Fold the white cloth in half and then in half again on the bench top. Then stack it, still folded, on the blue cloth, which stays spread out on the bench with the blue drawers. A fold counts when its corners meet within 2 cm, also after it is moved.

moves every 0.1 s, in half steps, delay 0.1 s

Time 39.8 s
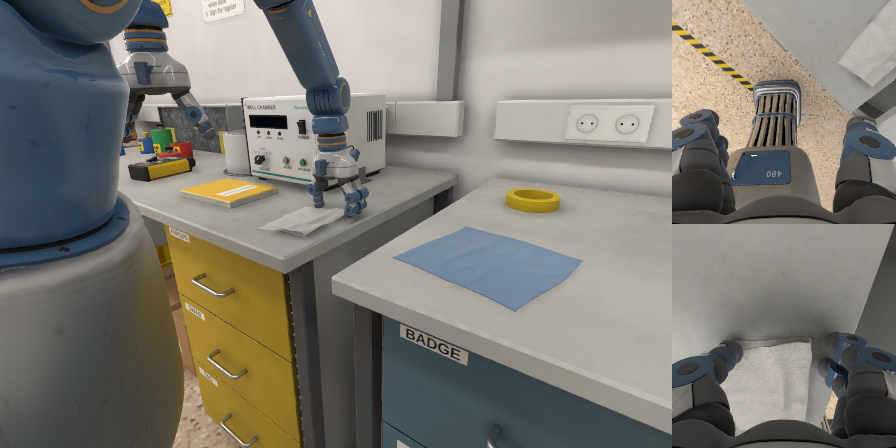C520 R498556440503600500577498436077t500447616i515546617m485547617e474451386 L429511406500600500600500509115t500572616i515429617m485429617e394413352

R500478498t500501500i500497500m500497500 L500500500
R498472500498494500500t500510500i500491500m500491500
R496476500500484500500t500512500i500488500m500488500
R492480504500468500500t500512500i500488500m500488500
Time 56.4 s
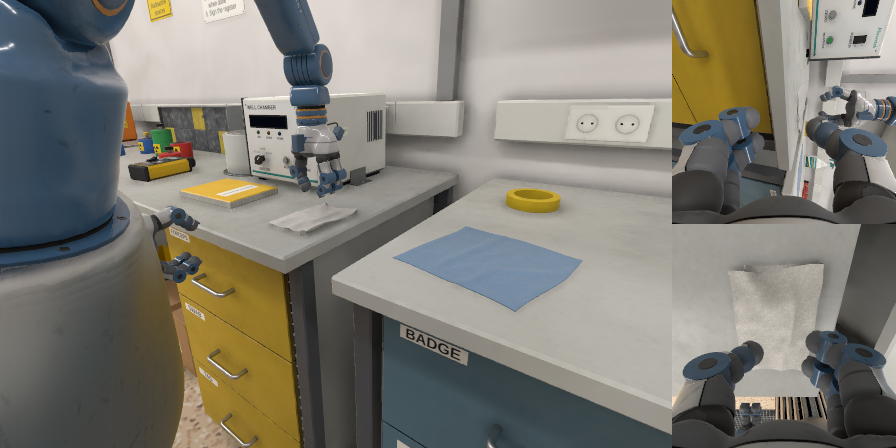C520 R489542431501600499575499433038t500469616i515529617m485529617e467434380 L432558397562524574516403518042t500533616i515468618m485468618e335502367

R490540493
R492548494
R496546496
R498540498502500502500
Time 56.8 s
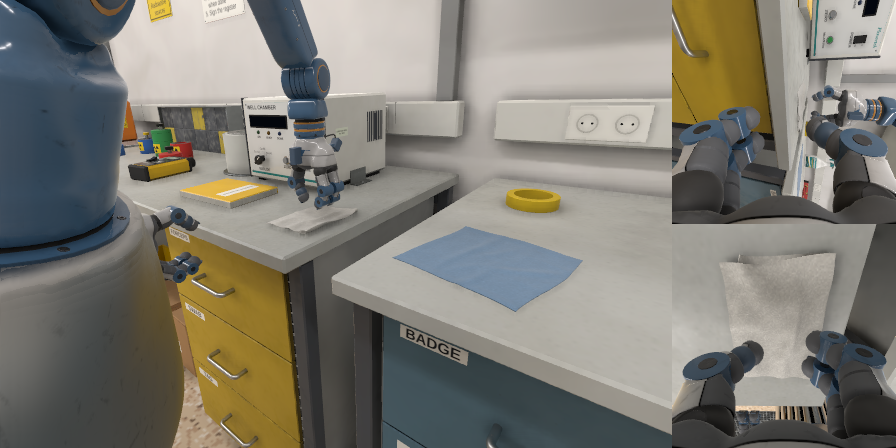C520 R487551430501600500575499433038t500469616i515529617m485529617e467439382 L432558398563524574516403518042t500533616i515468618m485468618e335502367

R498528500
R500514498
hold
L500500498
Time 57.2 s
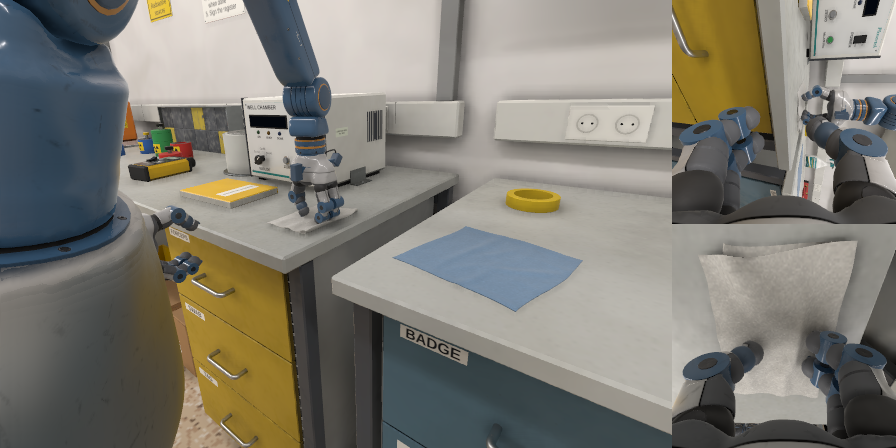C520 R487556430500600501575501433038t500469616i515529617m485529617e468442383 L432558398563524574516403518042t500533616i515468618m485468618e335502367

hold
hold
R500502500
R500504500
hold
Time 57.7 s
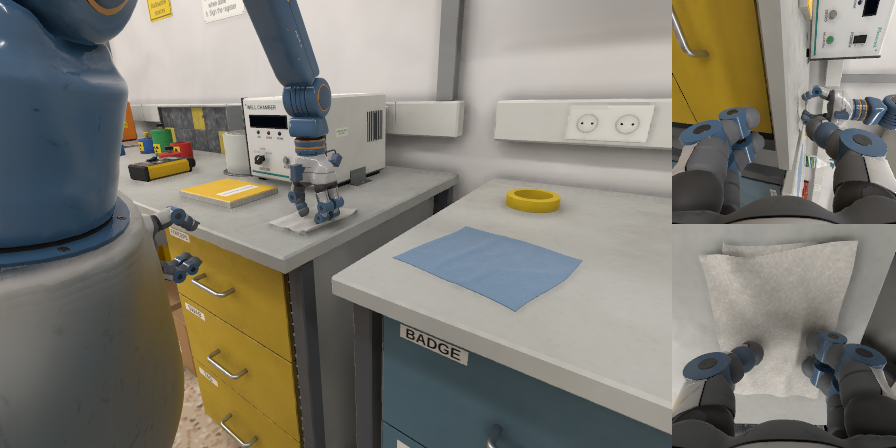C520 R487556430500600501575501433038t500469616i515529617m485529617e469442383 L432558397563524574516403518042t500533616i515468618m485468618e335502367

R500504498500498500500
R494504498500484500500
R488504495498470500500
R482504495498462500500
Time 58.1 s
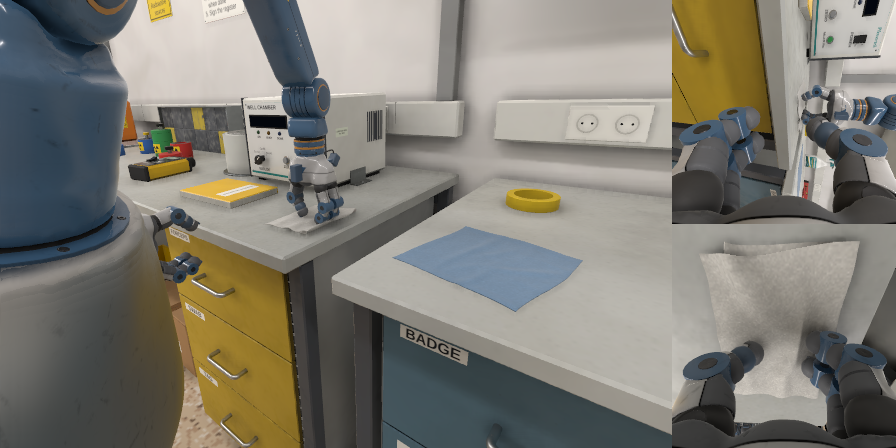C520 R486556429500600501582501442037t500469616i515529617m485529617e469442383 L432558397563524574516403518042t500533616i515468618m485468618e335502367

R480506493500462500500
R478506493500462500500
R474506493498462500500
R471506490498460500500
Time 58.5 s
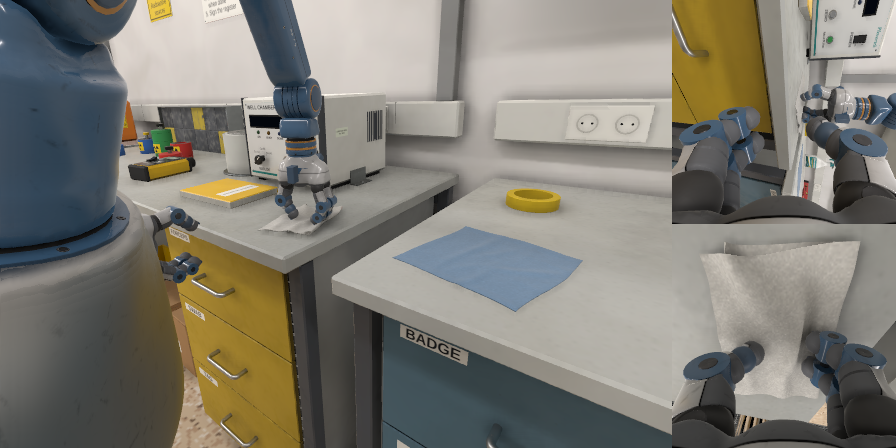C520 R481556428500600500595501467037t500470616i515529617m485529617e469440383 L432558397563524574516403518042t500533616i515468618m485468618e335502367

R467506490500460500500m499501501
R465506490500462500500
R463506488500462500500t500498501i500501501
R459506488500462500500
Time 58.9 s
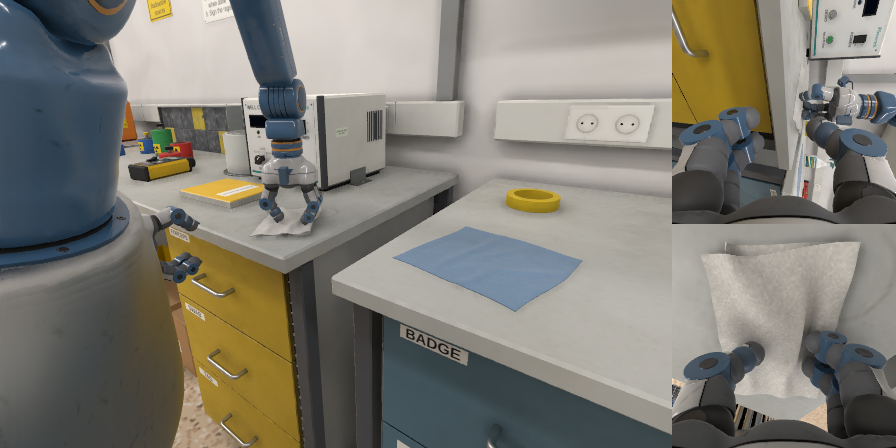C520 R474556426500600501600500496037t500470616i515529617m485529617e467438382 L432558397563524574516403518042t500533616i515468618m485468618e335502367

R457506487498460500500m500501501
R457506487498460500500
R459506488500462500500t500498500
R459506488500462500500
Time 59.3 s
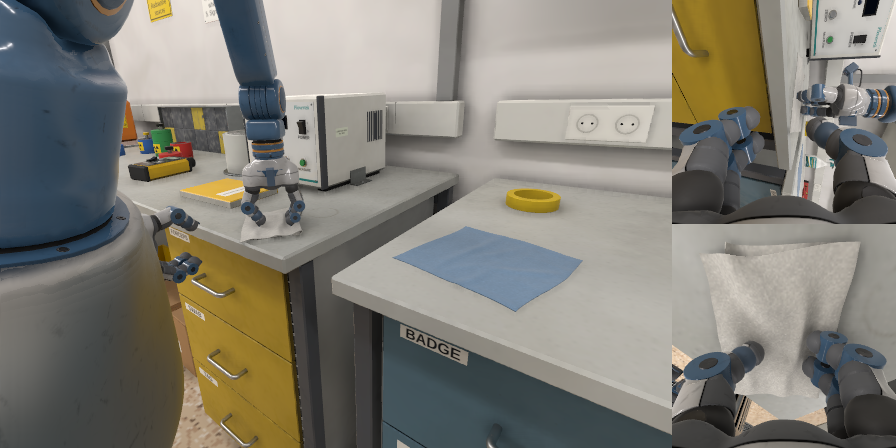C520 R465556424500600501597500524038t500470616i515530618m485530618e463437381 L432558397563524574516403518042t500533616i515468618m485468618e335502367

R463506488500462500500t500497501
R467506490500462500500
R468506492498460500500
R471506490498460500500i500500499m500500499
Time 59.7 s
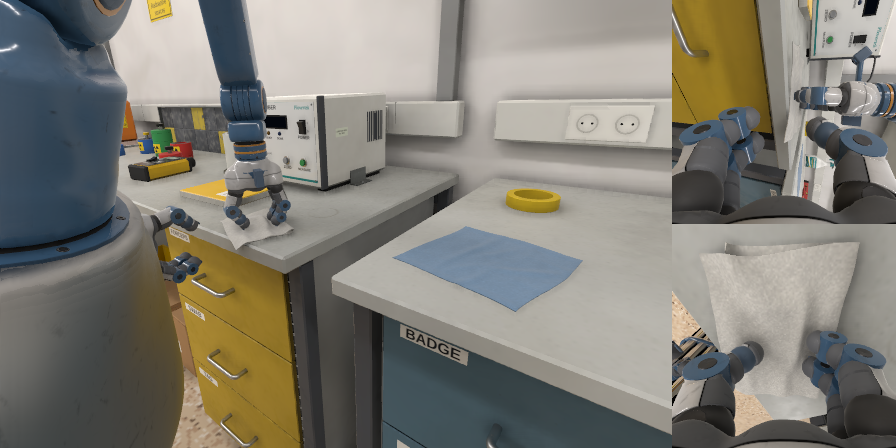C520 R458556422500600500586499551038t500469616i515530618m485530618e461436381 L432558397563524574516403518042t500533616i515468618m485468618e335502367

R475506491500462500500
R478506493500462500500
R482506493500464500500
R486506493500474500500
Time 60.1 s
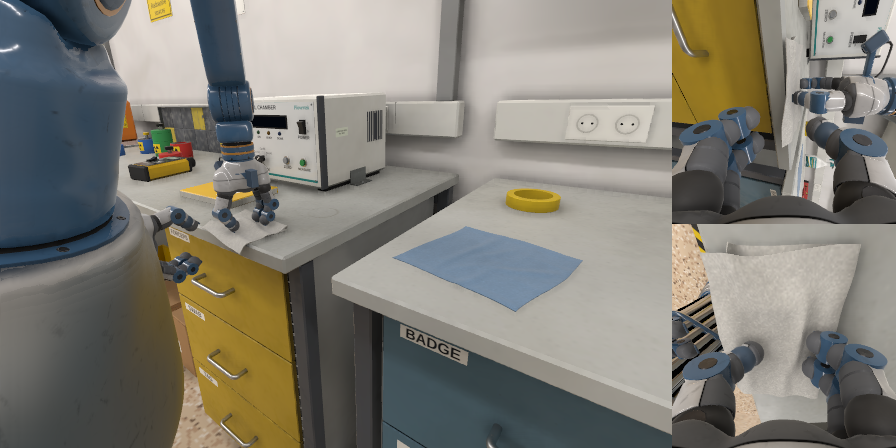C520 R453556421500600500569500573038t500469616i515530617m485530617e460435381 L432558397563524574516403518042t500533616i515468618m485468618e335502367

R488506495500488500500
R492506496500496498500
R496506498500498498500
hold
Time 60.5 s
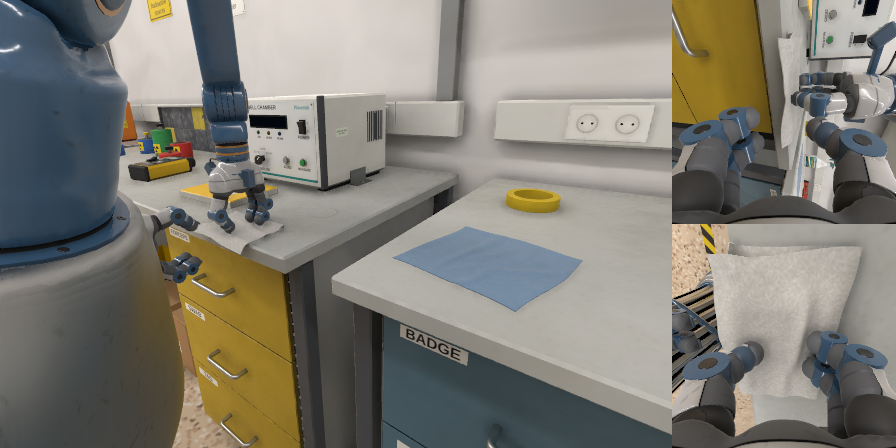C520 R451556420500600500564500577038t500469616i515530617m485530617e459435381 L432558397563524574516403518042t500533616i515468618m485468618e335502367

Rt500497501
R500504498t500496501
R500492498
R502478500
R506464504t500499500
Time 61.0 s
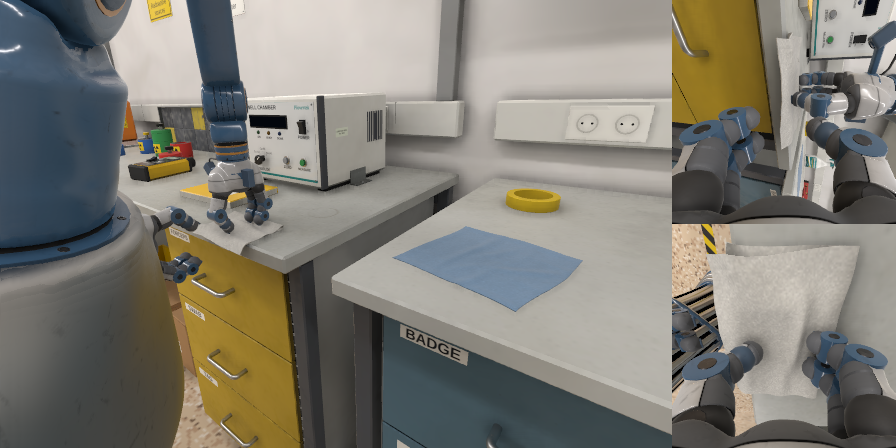C520 R451555420500600500564500577041t500467616i515530617m485530617e459434380 L432559397563524574516403518042t500533616i515468618m485468618e335502367

R508458506500504500500t500498499i500504500m500504500
R511470513500526500500t500493499i500509500m500509500
R513486517500548500500t500489499i500513500m500513500
R513494517500556500500t500490500
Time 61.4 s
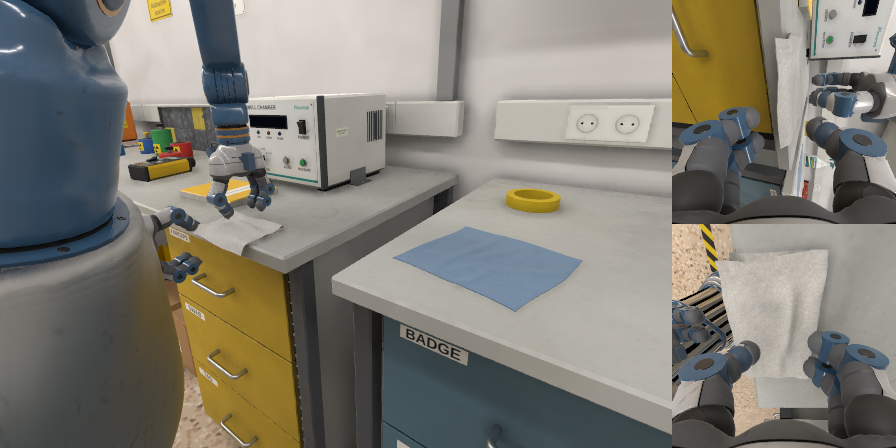C520 R453548423500600500574500568048t500463616i515534617m485534617e460430378 L432558397563524574516403518042t500533616i515468618m485468618e335502367

R517492519500558500500m500508500 Lt500497500i500504500m500504500
R519490521500560500500i500504500 L506500504t500498499i500503499m500503499
R519490521500560500500 L509500511t500491497i500508497m500508497
R521492521500558500500 L515502517t500497500i500503500m500503500
